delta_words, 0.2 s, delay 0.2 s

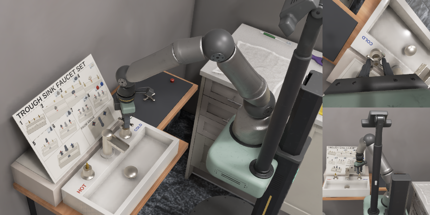R -51 1222 1197, 1 100 0, 24 0 -97, 33. Camera 1382, 5 69 72, 100 -7 0

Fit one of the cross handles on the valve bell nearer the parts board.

R down 22 tipaway 0 close 10
